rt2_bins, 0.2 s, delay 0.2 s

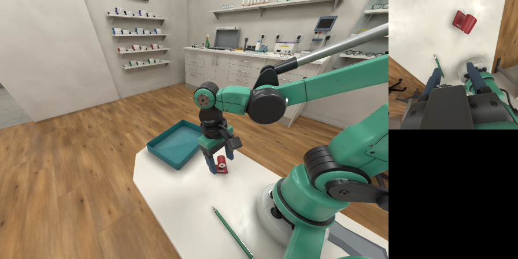R 177 76 135, -23 -14 -96, -11 -98 17, 51. Camera 63 280 402, 58 -55 -59, -69 -73 0

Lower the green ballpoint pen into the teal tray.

0 116 142 105 125 133 125 196
